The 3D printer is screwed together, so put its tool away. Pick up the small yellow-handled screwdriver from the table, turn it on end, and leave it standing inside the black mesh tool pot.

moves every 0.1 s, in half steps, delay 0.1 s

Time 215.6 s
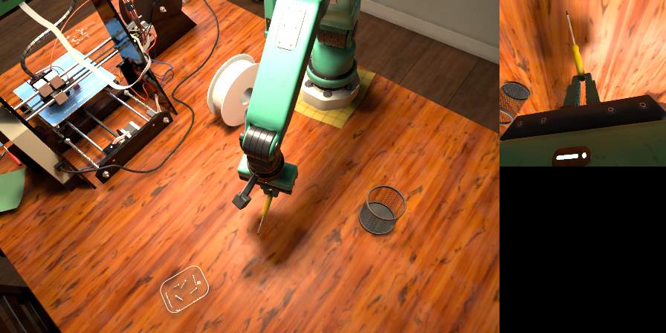C559 R500678336505599512407501536011

R592448491538476488500
R592448495537476490500
R591446498539476493500
R590446502538476494500
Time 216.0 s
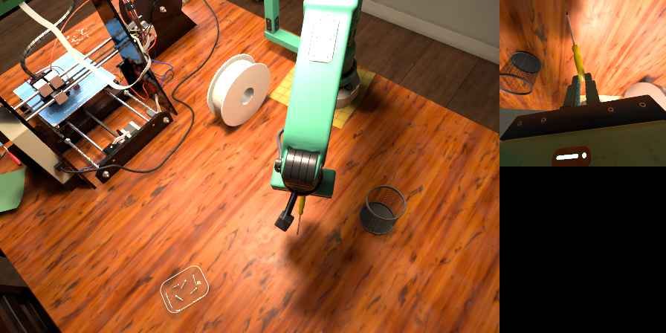C559 R518669333509593535402501522011

R587444504538476494500
R586446508538476496500
R586446510539476499500
R586448512539476501500
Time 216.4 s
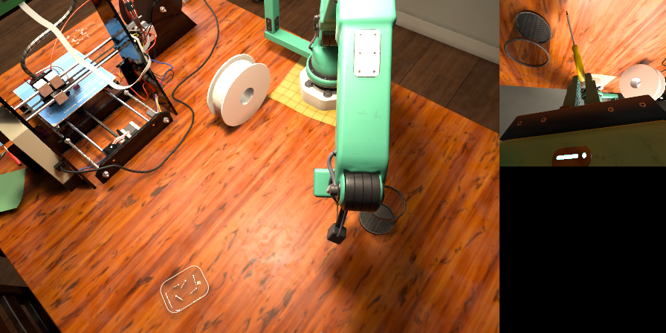C559 R535658334505582557400501507011

R585450514538476503500
R581458515536478504500
R569476512532480505500
R553494510526484504500
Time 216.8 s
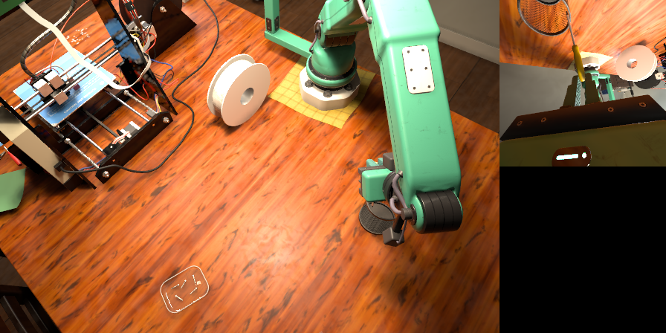C559 R551649336494567574400500492011

R529504507
hold
hold
R500500500500500500500
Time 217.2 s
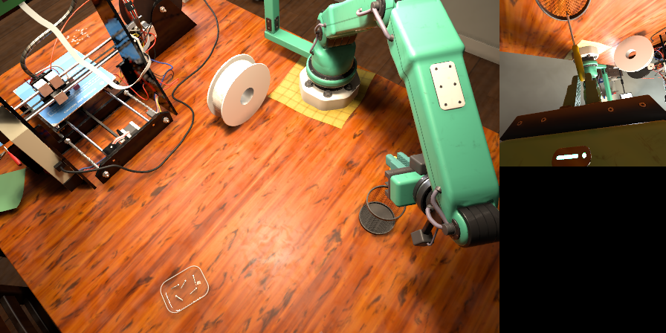C559 R558649337488558581401500485011

hold
R500506498502500500500
R501532494508500502500
R502564490514500501500
R503594488520500503500
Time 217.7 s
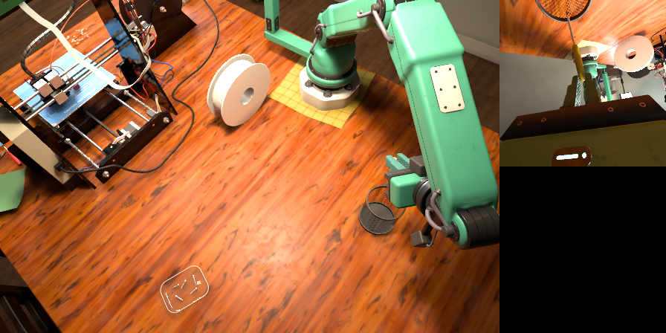C559 R558650337488556582401500485011

R503606488522500503500
R503598488521500505500
R502580490518500504500
R501556494512500503500
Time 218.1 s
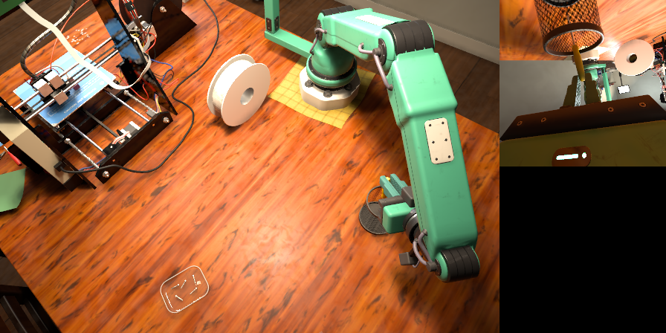C559 R558668334487545588401500485011

R501536496
R500518498502500500500
hold
hold
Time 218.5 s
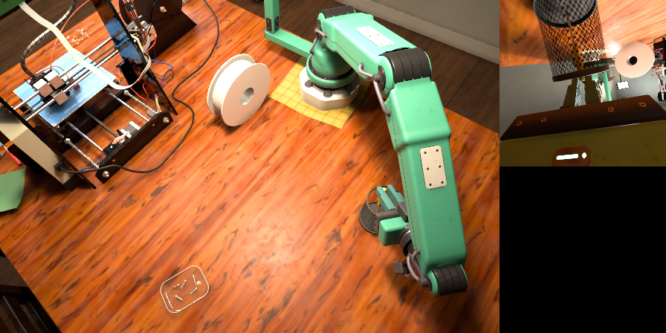C559 R559675333486540591401500485011

hold
R500502500500500500510
R500502500500500500508
hold
hold
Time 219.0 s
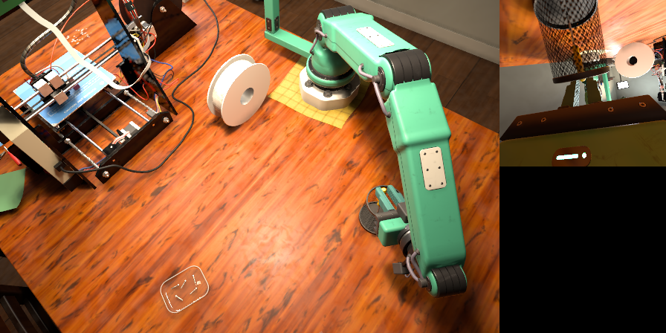C559 R559676333486539591401500485021

R500488500498500500500
R500470500494500499500
R500442500486500497540
R500414500481500495540
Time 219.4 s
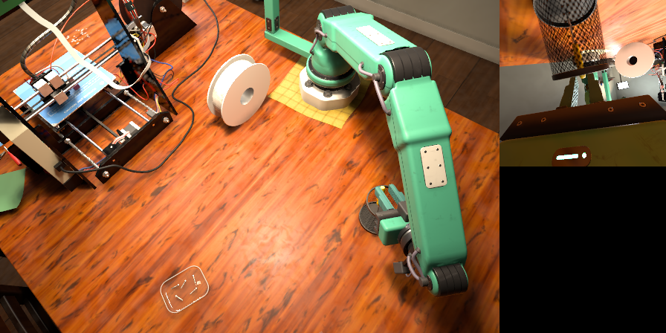C559 R559674333486541590401500485019

R500396498477500495540
R500390500474500496532
R500412500480500497500
R500450500
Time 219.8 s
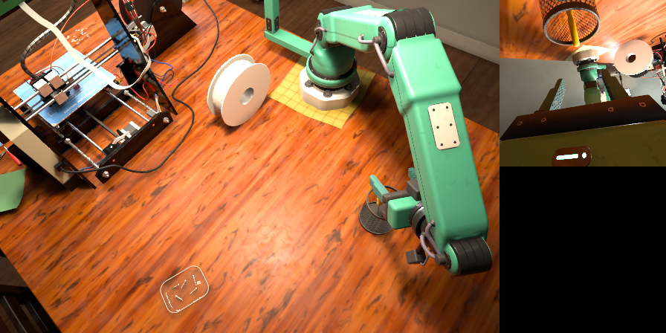C559 R559657333487553584401500485070

R500482500496500499500
hold
hold
hold
